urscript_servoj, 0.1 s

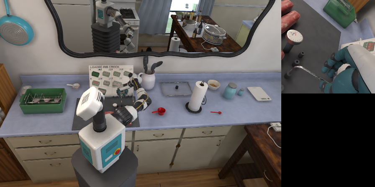R joints 21 63 62 102 -83 -75, 418 -560 90, 11 13 -98, 63 75 17, 14, tips 15 32 124, 24 61 125, 6 61 126, -10 40 66, -22 39 59. Torso joints 446. Base. Camera -547 352 1312, 47 -58 -66, -73 -68 7
servoj([0.3625, 1.0997, 1.0785, 1.7822, -1.4565, -1.3124])
rq_move(218)
set_thumb([0.015, 0.032, 0.124])
set_index([0.024, 0.061, 0.125])
set_middle([0.006, 0.061, 0.126])
set_ring([-0.010, 0.040, 0.066])
set_little([-0.022, 0.039, 0.059])
set_torso([0.446])
set_base([0.000, 0.000, 0.0000])

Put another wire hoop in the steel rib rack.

servoj([0.3661, 1.0786, 1.0514, 1.7701, -1.4541, -1.3380])
rq_move(219)
set_thumb([0.015, 0.033, 0.125])
set_middle([0.006, 0.062, 0.126])
set_base([0.000, 0.000, -0.0001])
